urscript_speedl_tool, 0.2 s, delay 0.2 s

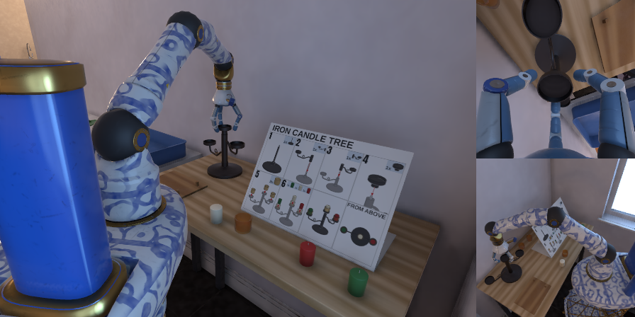R -52 315 1131, 0 100 0, -99 0 17, 66, tips 0 -41 147, 35 20 146, -35 20 147. Base. Camera 511, 0 37 93, 100 -1 0

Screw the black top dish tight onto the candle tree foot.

speedl(in_tool([-0.001, 0.003, -0.003, 0.02, -0.03, -2.08]), a=5)
rq_move(153)
set_thumb([0.000, 0.019, 0.000])
set_index([-0.016, -0.008, 0.000])
set_middle([0.016, -0.008, 0.000])
set_base([0.000, 0.000, 0.00])
